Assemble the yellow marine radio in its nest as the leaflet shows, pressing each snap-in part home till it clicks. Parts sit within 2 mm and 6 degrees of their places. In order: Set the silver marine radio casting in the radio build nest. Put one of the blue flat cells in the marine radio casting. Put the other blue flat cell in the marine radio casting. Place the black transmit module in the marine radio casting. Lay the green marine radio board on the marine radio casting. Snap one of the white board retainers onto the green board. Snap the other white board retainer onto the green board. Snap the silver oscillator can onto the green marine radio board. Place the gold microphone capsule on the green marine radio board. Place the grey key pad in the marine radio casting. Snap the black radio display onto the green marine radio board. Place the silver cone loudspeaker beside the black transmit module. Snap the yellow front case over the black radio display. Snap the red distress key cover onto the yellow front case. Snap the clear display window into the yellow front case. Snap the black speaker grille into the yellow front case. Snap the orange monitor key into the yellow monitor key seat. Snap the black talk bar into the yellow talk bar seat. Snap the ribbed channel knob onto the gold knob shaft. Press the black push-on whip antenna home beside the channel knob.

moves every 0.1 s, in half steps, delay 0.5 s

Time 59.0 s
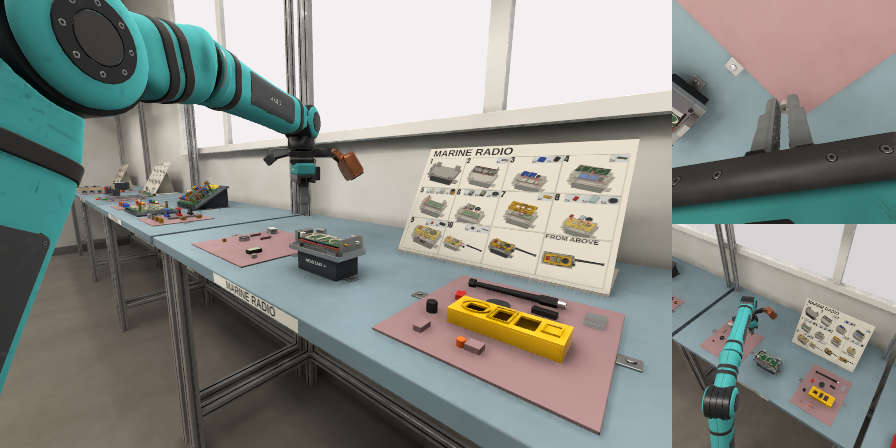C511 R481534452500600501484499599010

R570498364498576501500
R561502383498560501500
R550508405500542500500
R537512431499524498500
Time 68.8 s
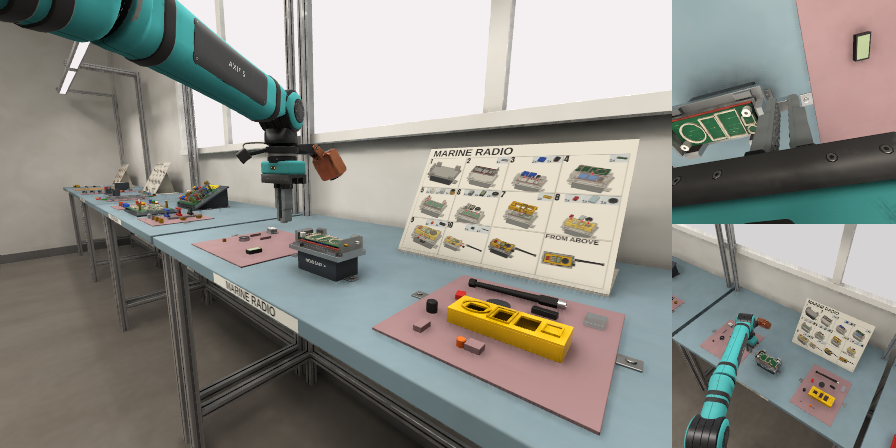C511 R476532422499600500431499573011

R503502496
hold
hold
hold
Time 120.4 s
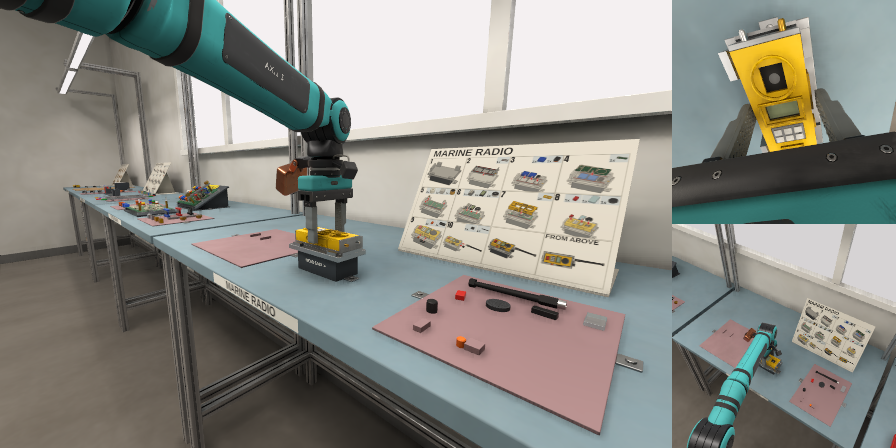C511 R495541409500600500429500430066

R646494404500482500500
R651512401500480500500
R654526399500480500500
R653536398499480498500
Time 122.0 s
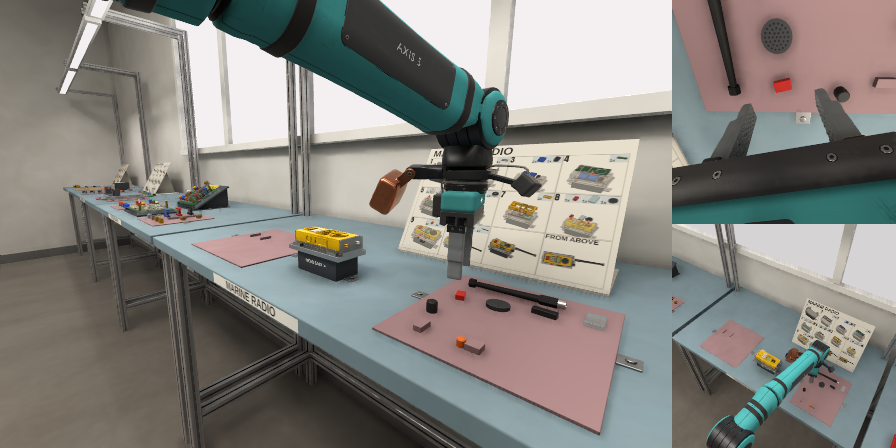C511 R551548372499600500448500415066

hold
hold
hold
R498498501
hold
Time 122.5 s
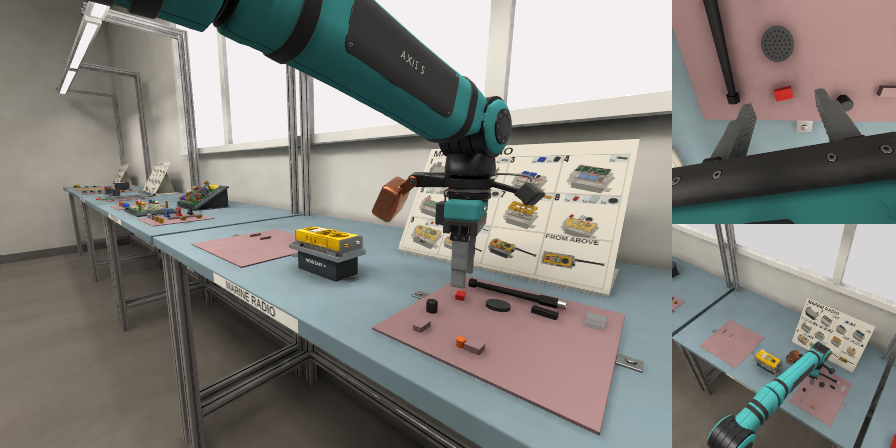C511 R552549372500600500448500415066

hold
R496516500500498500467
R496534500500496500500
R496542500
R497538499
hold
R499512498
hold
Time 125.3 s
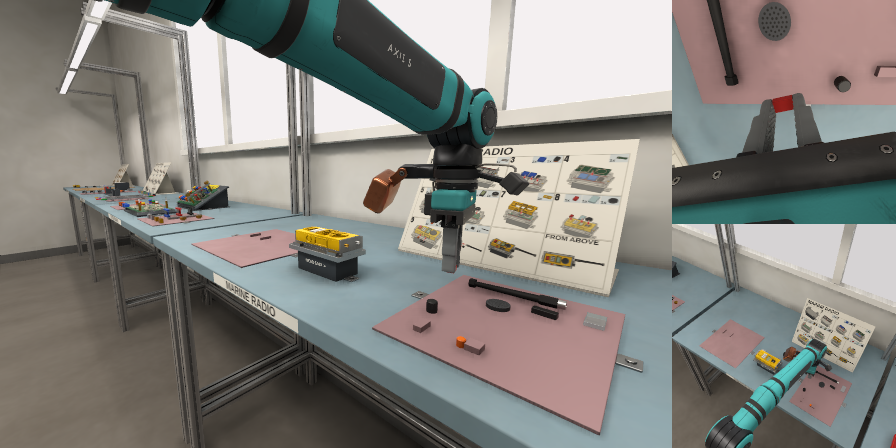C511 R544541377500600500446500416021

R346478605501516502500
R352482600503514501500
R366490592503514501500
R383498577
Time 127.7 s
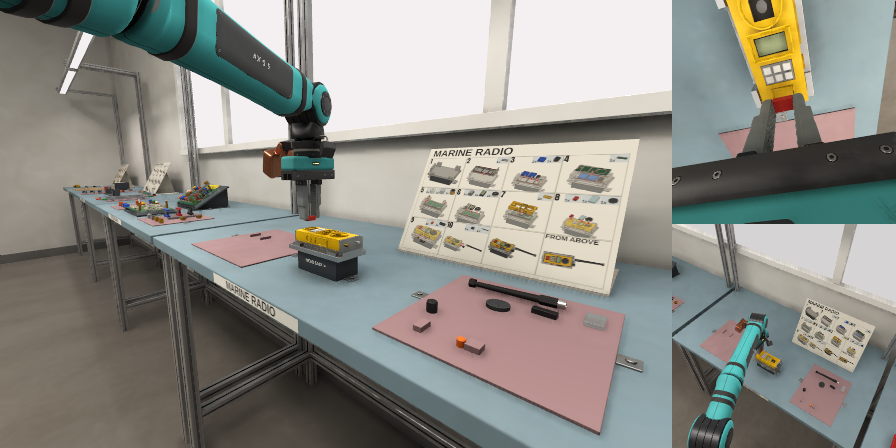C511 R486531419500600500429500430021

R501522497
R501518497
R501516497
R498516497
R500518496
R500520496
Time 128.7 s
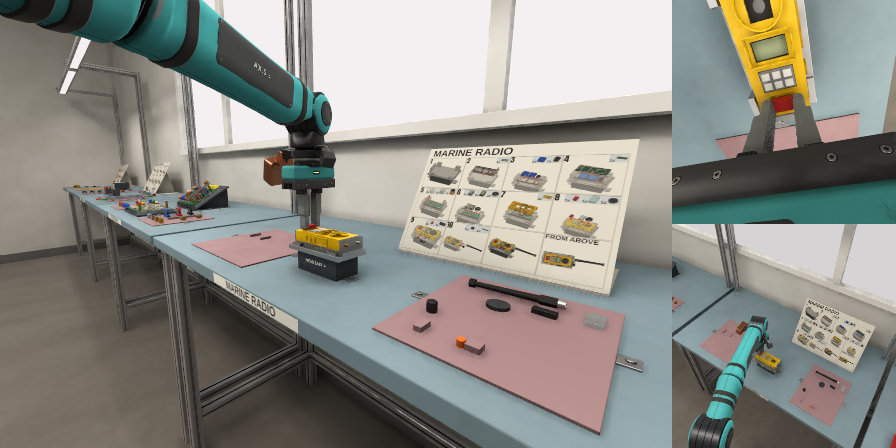C511 R486536419500600500429500430021

R500498496
R500496496
hold
hold
hold
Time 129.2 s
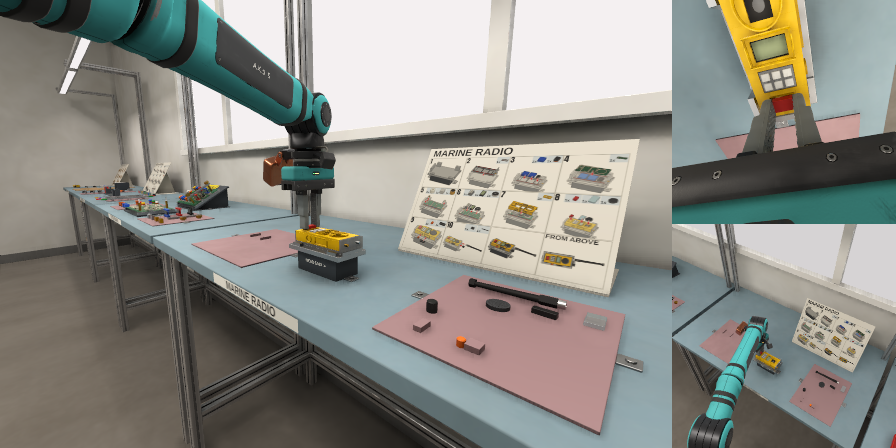C511 R486536419500600501429500430021

R500496496500498500527
hold
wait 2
R504486495
R511462491
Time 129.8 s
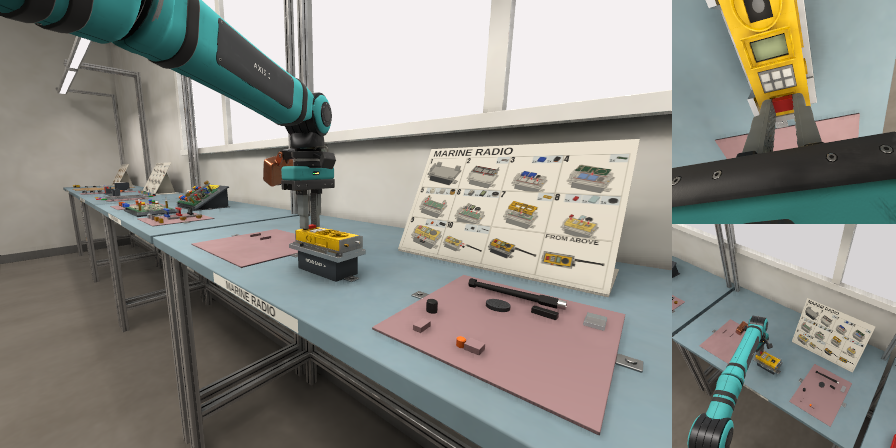C511 R486536419500600500429500430027

R540452473
R578456447
R617474423
R641490407
R651500401
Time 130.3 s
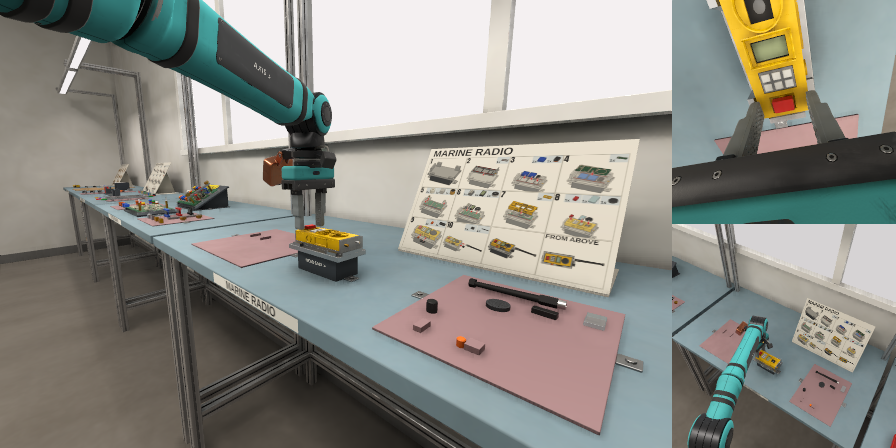C511 R486536418500600500429500429048

R653506398
R655510397
R655512397
R655514397
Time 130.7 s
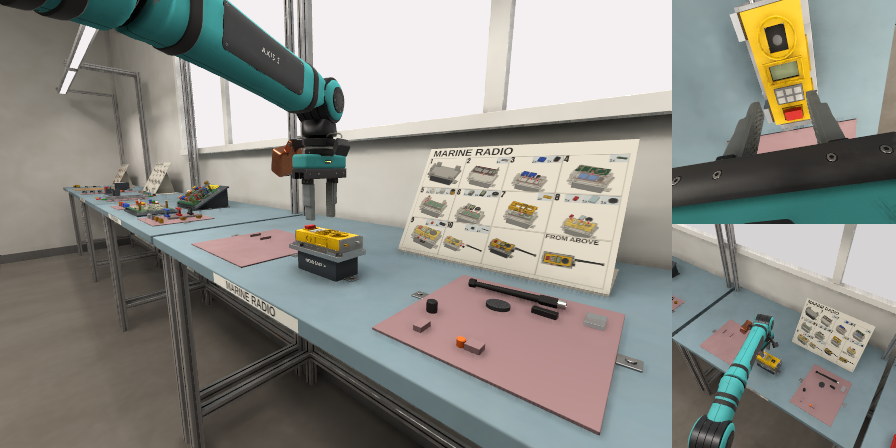C511 R497530411499600500429500429048

R656516398
R654518399
R654518399
R653522398
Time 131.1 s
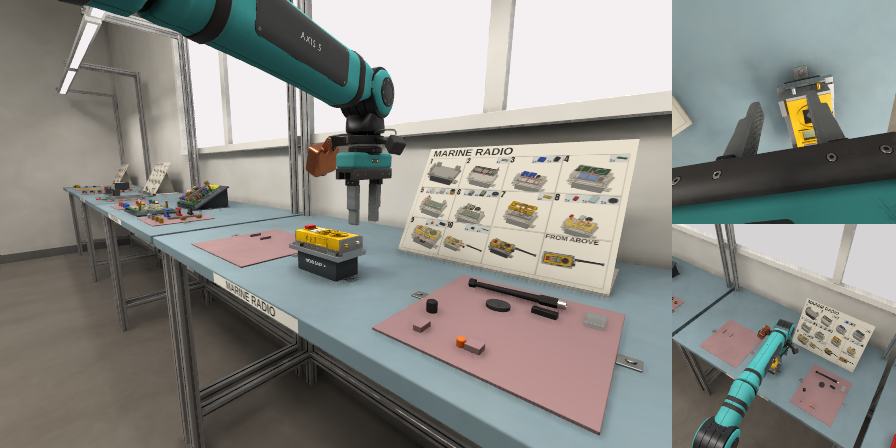C511 R520531396499600501429500429048

R653524398
R653526398499498498500
R654530399
R646534404
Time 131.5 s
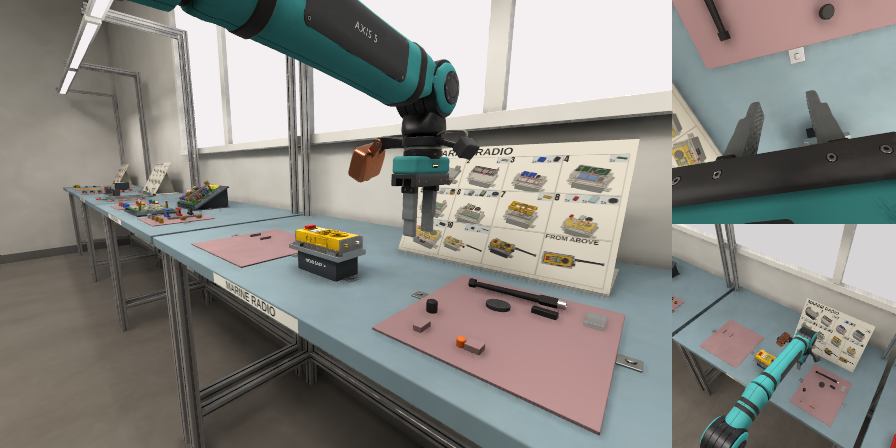C511 R542534382499600501429500429048

R633538414
R608540428
R581544445
R555542462
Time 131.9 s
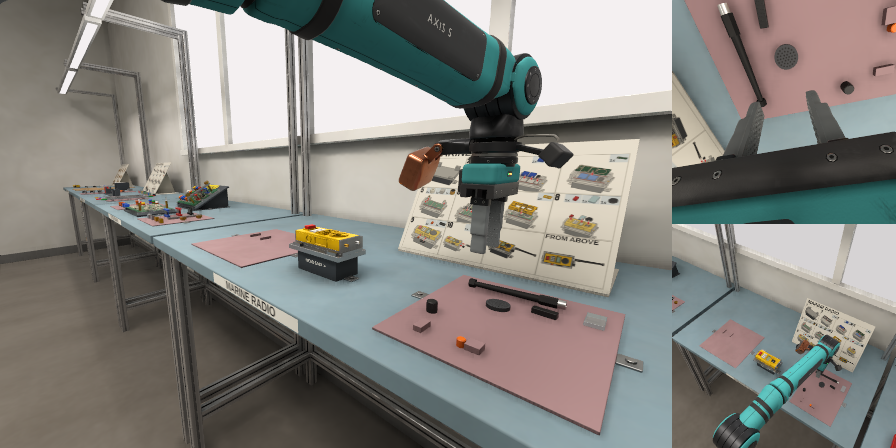C511 R565537367499600501429500429048

R530538481
R515526489
hold
hold
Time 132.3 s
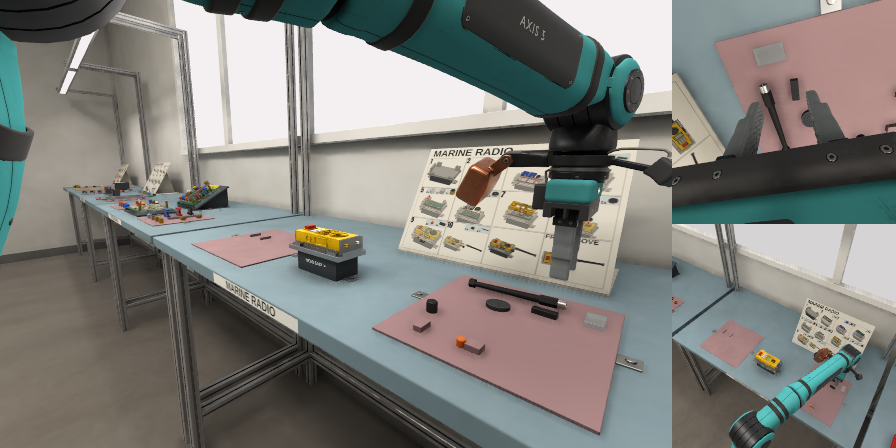C511 R584543354499600501430500429048

hold
hold
hold
hold
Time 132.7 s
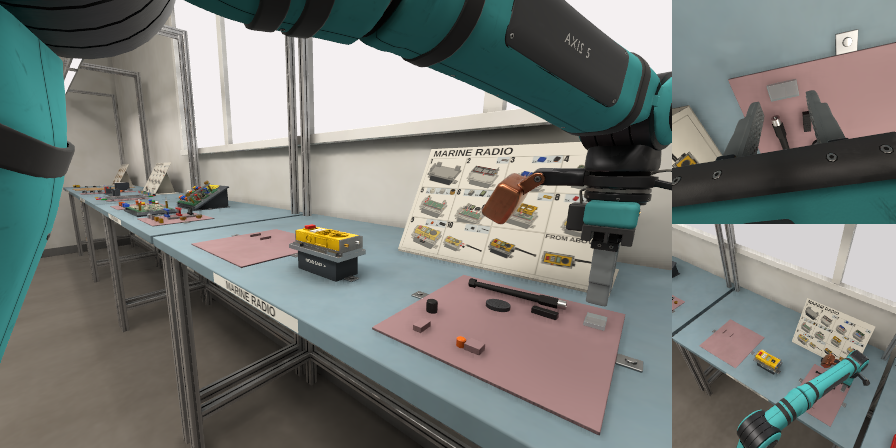C511 R590549350499600500430500429048

R497498502
R495498503
hold
R495498503
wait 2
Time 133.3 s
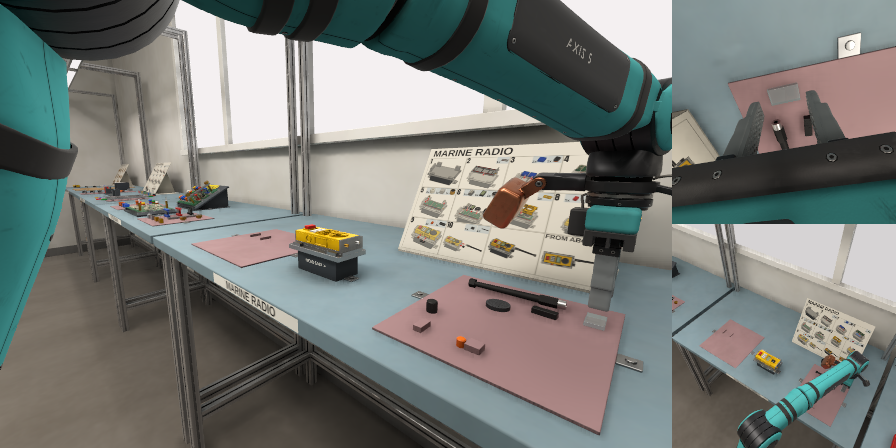C511 R590549350500600500430500429048

hold
R497516499
R497534499499500498500
R497542499
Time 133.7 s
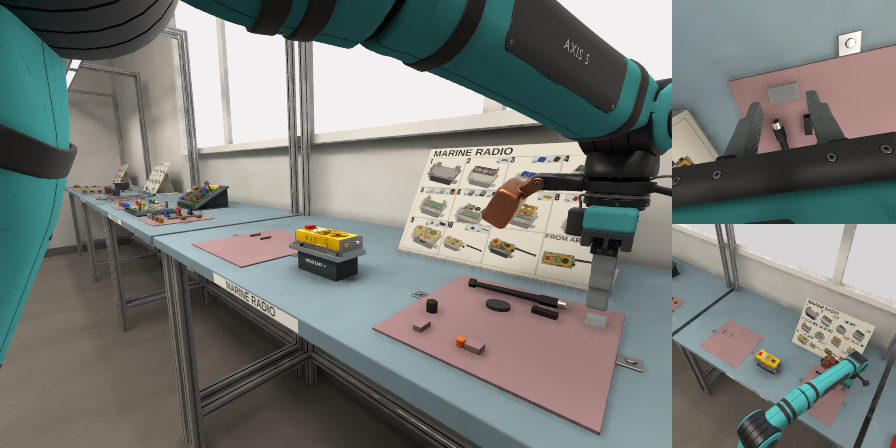C511 R590550351500600500430500429048

R497536499
R497522499
hold
hold
hold
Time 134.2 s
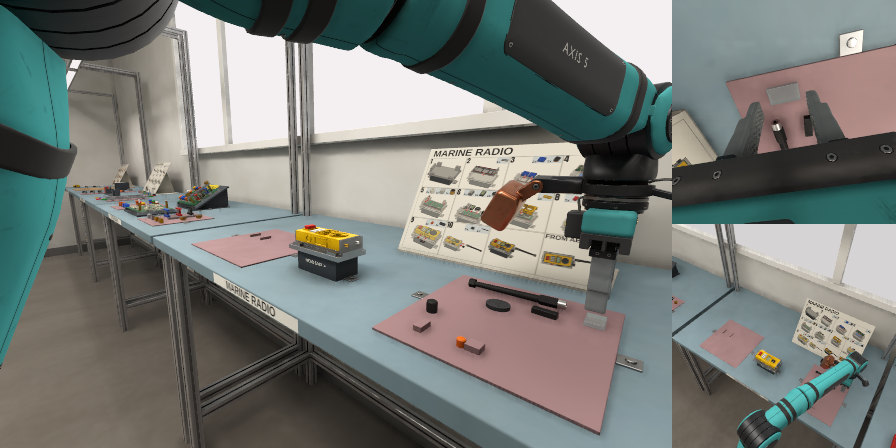C511 R590552351500600500430500429048

hold
R498496501500500500477
hold
hold
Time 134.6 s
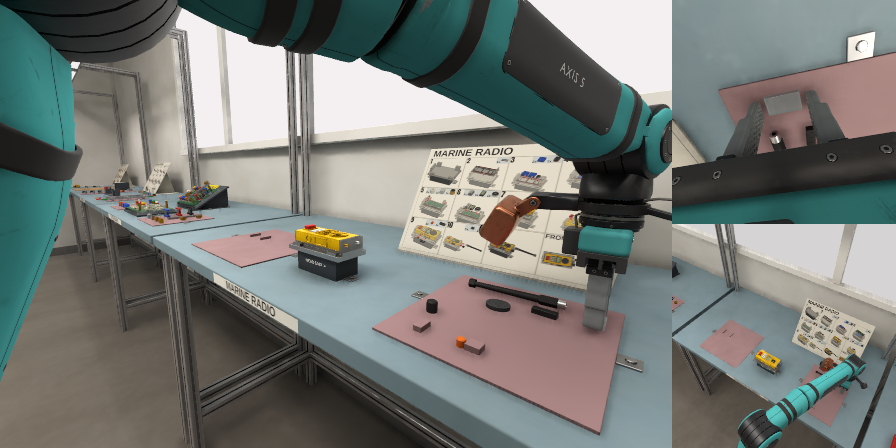C511 R589556351500600500430500429048

hold
R497492499
R494468501
R485438506
R456410525
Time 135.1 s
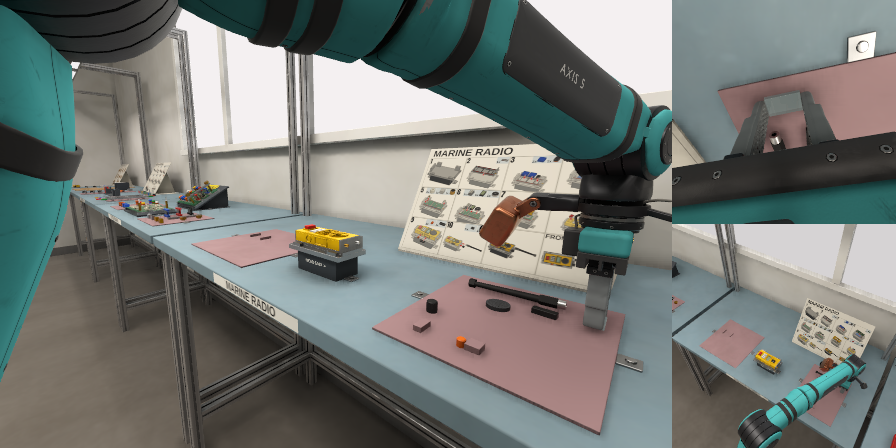C511 R590556351500600500430500429037

R423396546
R387402568
R363414582
R350434589
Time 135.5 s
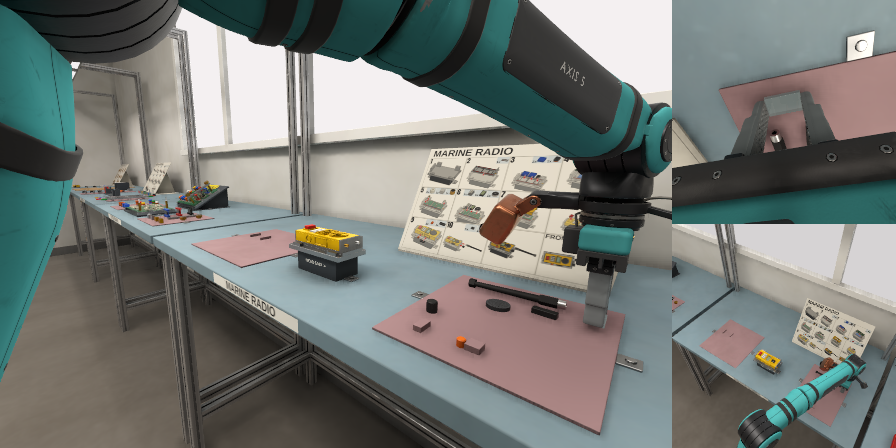C511 R589553351500600500430500429037

R343448593
R340460595
R338468596
R338472596
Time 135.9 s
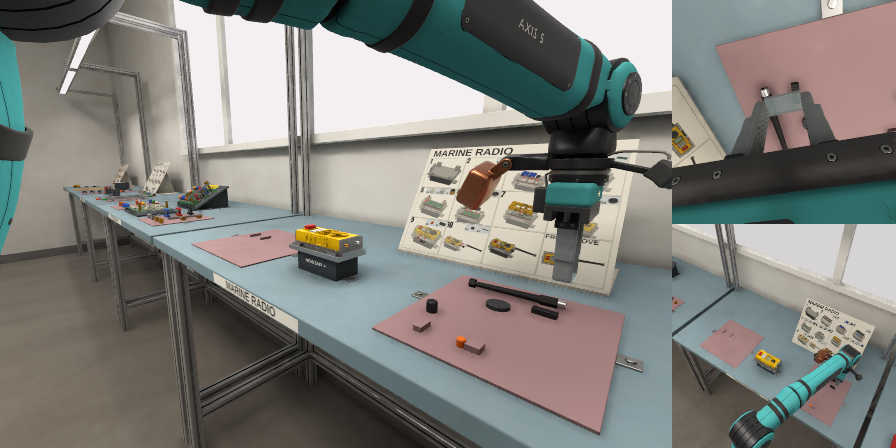C511 R576539359500600500430500429037

R336476597501502502500
R336480597
R336482597
R335486595
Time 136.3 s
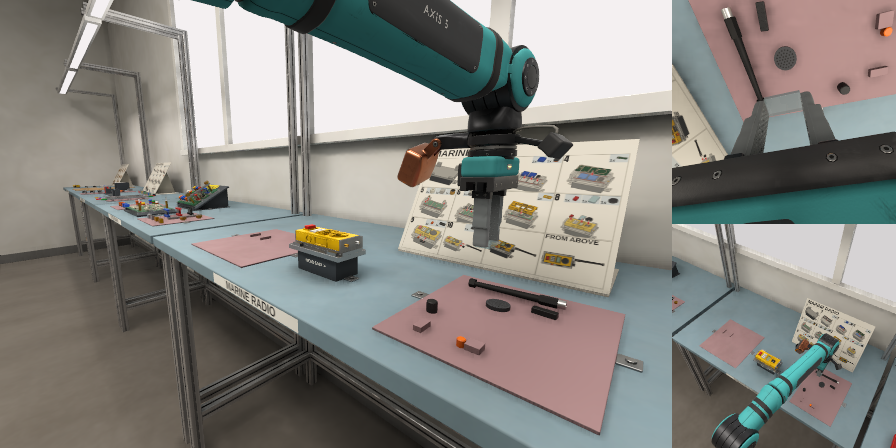C511 R553533373501600499430500429037

R337490594
R350496589
R368500579
R391504564
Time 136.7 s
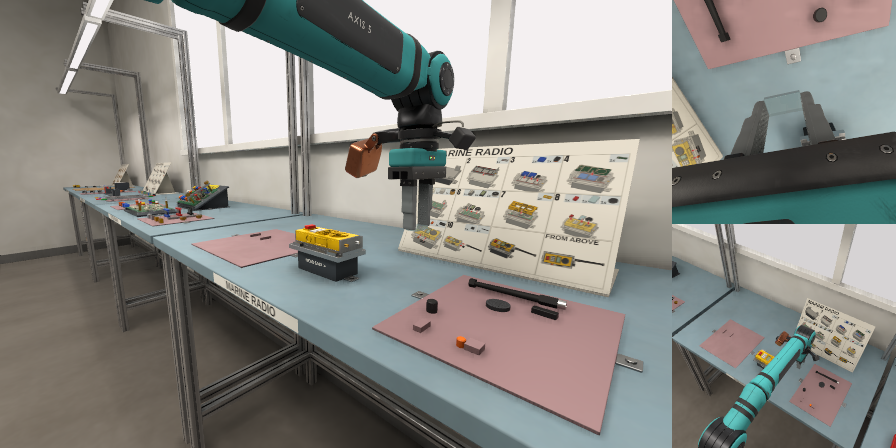C511 R530529388501600499429500429037

R414508551
R439512534
R463516521
R480512509
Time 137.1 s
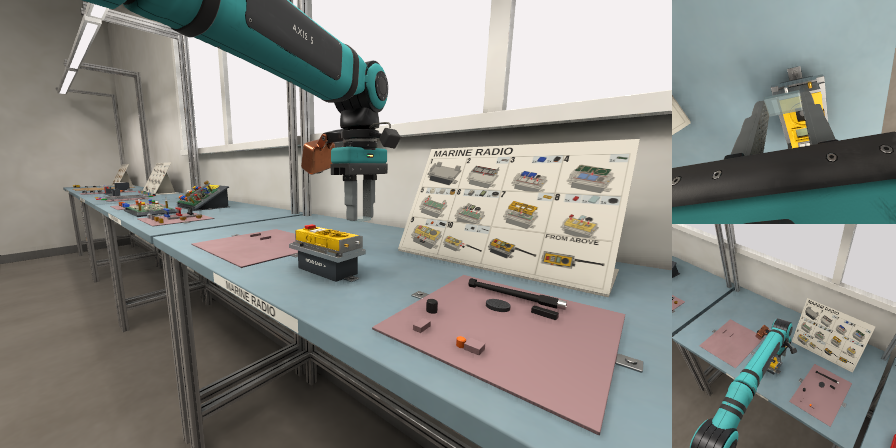C511 R507529402501600499429500430037

hold
hold
hold
hold
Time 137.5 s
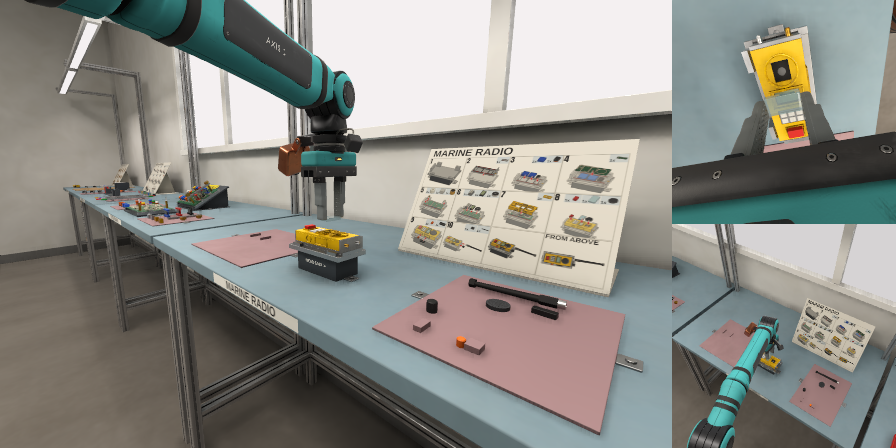C511 R496530409500600499429500429037

R501498497
hold
R503498496
R503498494
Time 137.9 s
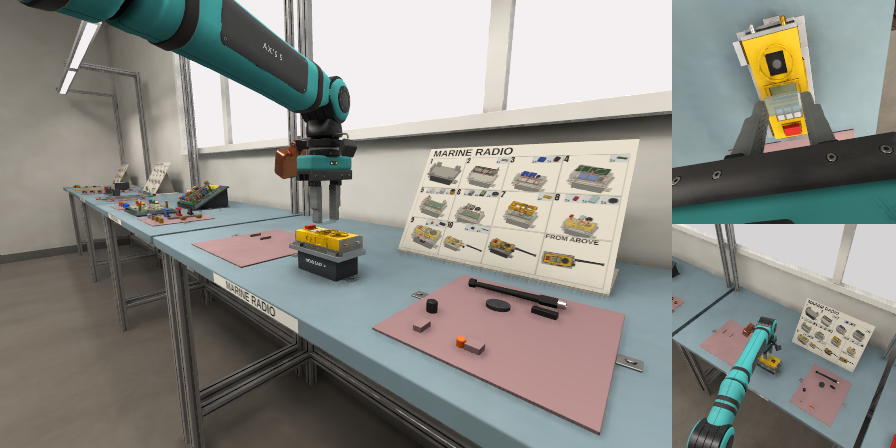C511 R495532409500600500429500429037

hold
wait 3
R501508497
R500518496
R500522496
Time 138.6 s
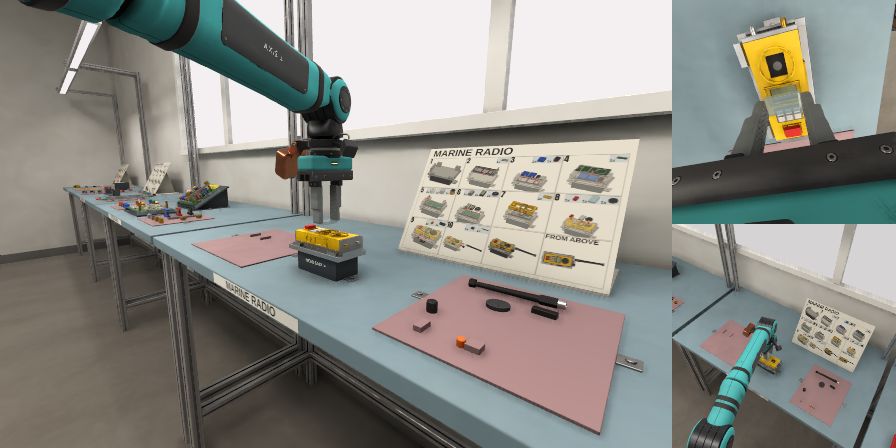C511 R495532409500600500429500429037

R501522497
R501518497
R501516497
R499518498
R499518498
R499522498
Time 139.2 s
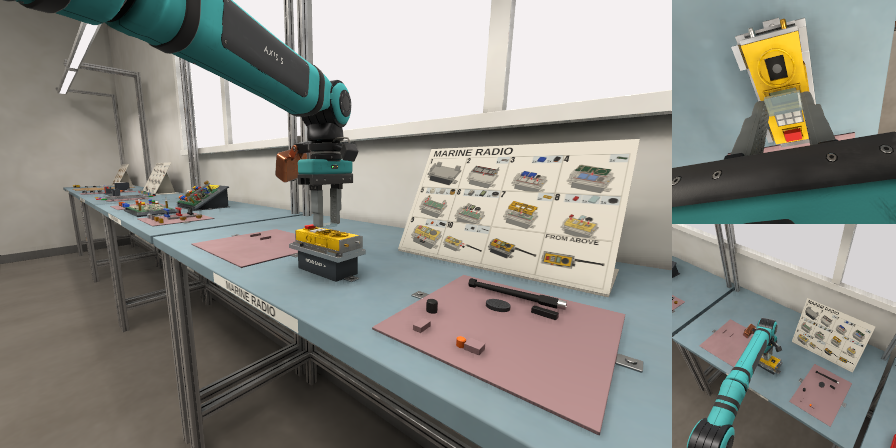C511 R495534409500600500429500429037

hold
R501516497
R501508497500500500500
R501502497
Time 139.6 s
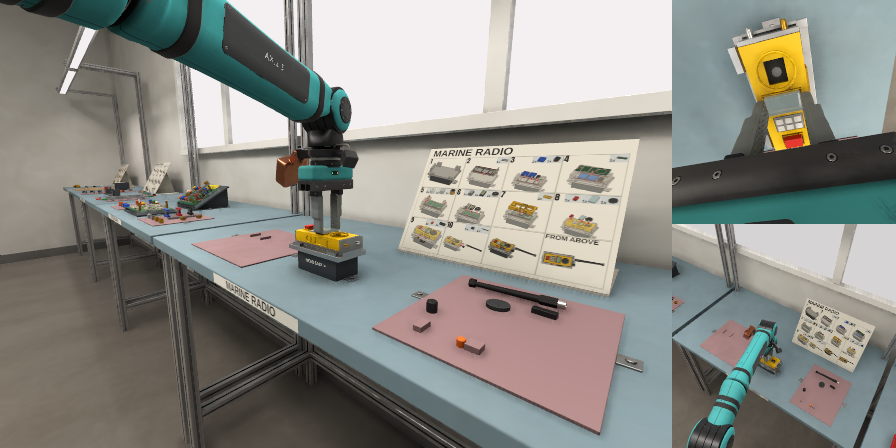C511 R495536409500600500429500429037

R501498497
R501496497
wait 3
R500496496500500500510
R500496496500500500507
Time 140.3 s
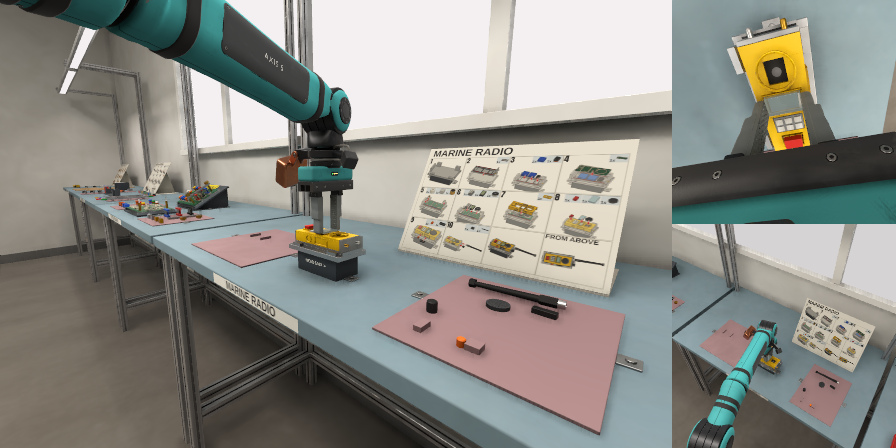C511 R495537409500600500429500429037

hold
R499498498
R503484496500502500500
R509462492500506500500
R535450473502522499500
R575458446502548499500
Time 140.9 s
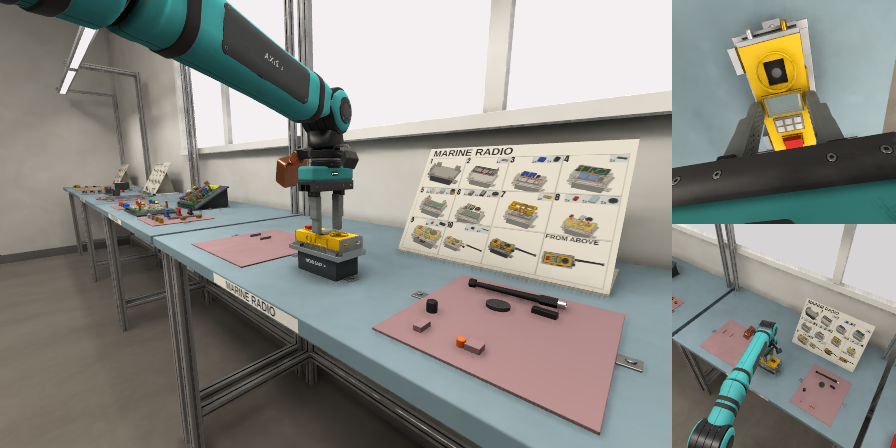C511 R496536409500600500429500430047

R614478422500572500500
R640498405500590500500
R648510400500598500500
R651518397500602500500
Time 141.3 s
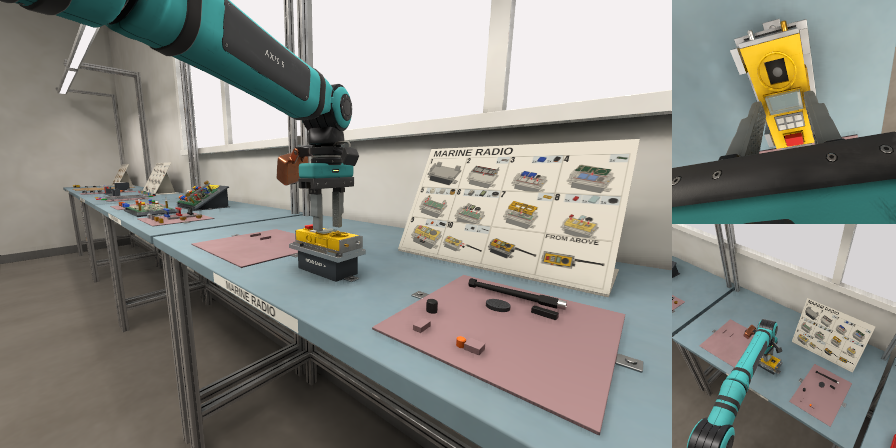C511 R497533408500600500427500432044

R650522395499604498500
R651526397499606498500
R649532398499606498500
R649536398499604498500
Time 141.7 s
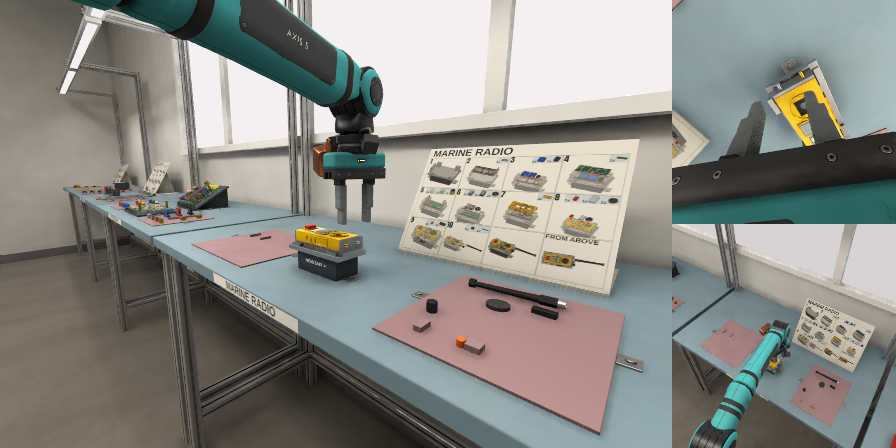C511 R515531396499600500406500465044

R640542403499596498500
R627546412499586498500
R602550429499568498500
R576552448499548498500
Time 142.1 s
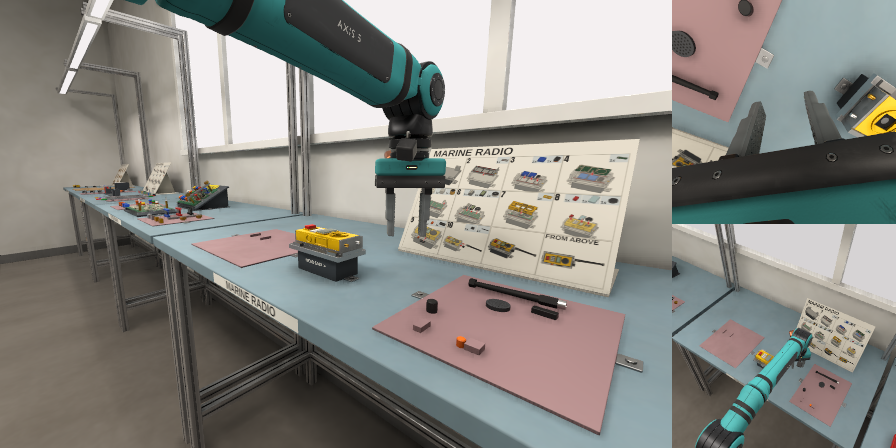C511 R537535381499600501402499519044

R549550465499530498500
R528542480
R512530489
R504516495
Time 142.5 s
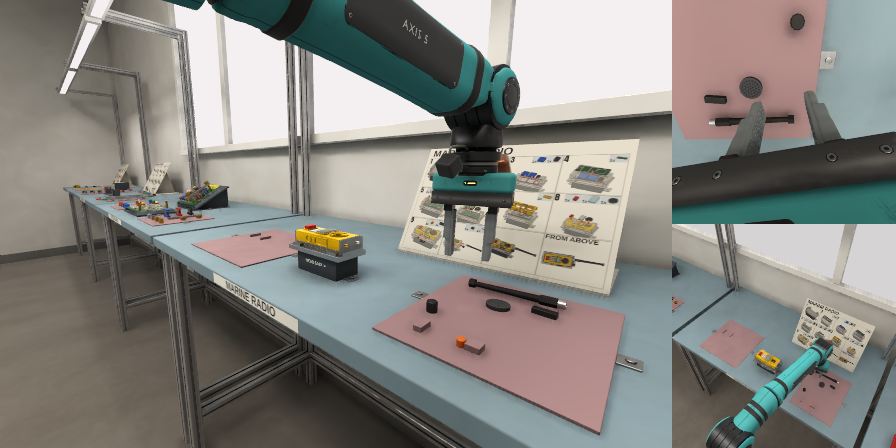C511 R556541368499600501421499561044

R501506497499500498500
hold
hold
R497498499
